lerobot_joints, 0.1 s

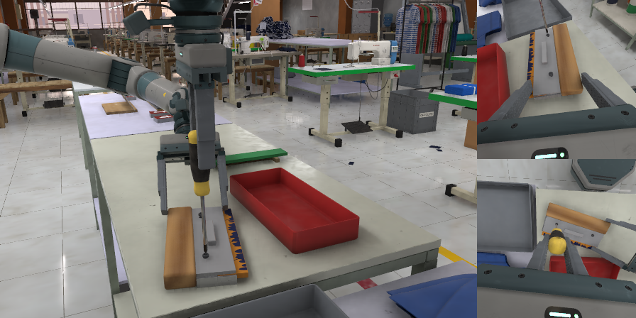R joints 115 63 -109 113 -78 89 50, 530 -382 196, 0 0 -100, 4 100 0, 31. L joints 73 14 -91 89 -77 42 -41, 551 -202 36, -15 -75 -64, -98 20 -1, 111. Torso joints 706. Base. Camera 384 -969 389, 31 90 -31, 94 -33 -2
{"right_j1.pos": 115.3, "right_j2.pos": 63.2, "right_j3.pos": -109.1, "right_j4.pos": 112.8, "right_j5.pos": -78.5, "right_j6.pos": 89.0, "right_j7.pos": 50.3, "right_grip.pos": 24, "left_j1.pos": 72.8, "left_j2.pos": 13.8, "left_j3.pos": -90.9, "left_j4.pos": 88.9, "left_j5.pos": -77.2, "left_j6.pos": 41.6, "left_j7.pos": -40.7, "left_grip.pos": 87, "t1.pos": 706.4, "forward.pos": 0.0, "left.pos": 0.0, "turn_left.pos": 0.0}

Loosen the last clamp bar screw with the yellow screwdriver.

{"right_j1.pos": 116.0, "right_j2.pos": 63.4, "right_j3.pos": -110.1, "right_j4.pos": 112.7, "right_j5.pos": -78.4, "right_j6.pos": 88.6, "right_j7.pos": 87.3, "right_grip.pos": 0, "left_j1.pos": 72.7, "left_j2.pos": 13.7, "left_j3.pos": -90.9, "left_j4.pos": 88.8, "left_j5.pos": -77.1, "left_j6.pos": 41.6, "left_j7.pos": -40.6, "left_grip.pos": 83, "t1.pos": 706.5, "forward.pos": 0.0, "left.pos": 0.0, "turn_left.pos": 0.0}
